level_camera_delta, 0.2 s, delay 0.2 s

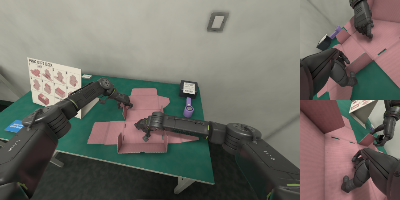R -42 602 333, 3 100 -3, -76 4 64, 31, tips 13 9 91, 13 69 90, 5 37 62, -9 34 55, -18 33 49. L -152 560 475, 0 100 0, -100 0 -3, 15, tips 14 -20 91, 14 -59 92, 5 -37 63, -8 -34 56, -18 -33 50. Base. Camera 603, 0 71 70, 100 0 0

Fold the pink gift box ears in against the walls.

R501505499500500499501t500500500i500502502m500500500r500500500l501500499 L500500500500500500496t500496500i500504500m500500500r500500500l500500500 B500500500
